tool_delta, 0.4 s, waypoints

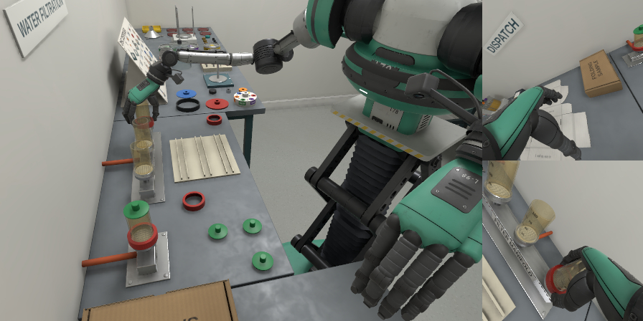R -303 496 871, -7 100 6, -81 -2 -59, 53, tips 13 13 124, 21 82 125, 4 81 125, -12 76 122, -28 78 109. L 191 298 208, 0 100 -1, 82 1 57, 96, tips 15 12 123, 21 -106 124, 4 -106 125, -13 -107 122, -28 -104 102. Camera 585, 2 60 80, 100 -3 0

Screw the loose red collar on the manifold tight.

R500504499509498604485t503514498i500491499m500495499r500499500l500499500 L500500500
